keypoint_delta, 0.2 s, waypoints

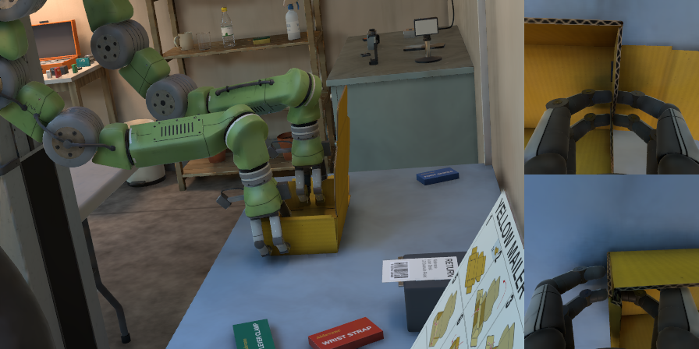R -44 584 1332, 15 99 3, 18 -6 98, 14, tips 18 -15 128, 18 15 130, -18 15 129, -18 -13 130. L 39 572 1546, 1 100 0, 19 0 98, 0, tips 18 8 129, 18 -6 129, -18 -7 130, -18 8 130. Base. Camera 594, -4 30 95, 99 13 0

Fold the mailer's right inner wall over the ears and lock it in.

R501501499500499505498499497t500500500i500499500m500500500r500500500 L497512498498499501498499501t500489493i500518488m500520486r500480487 B500500500
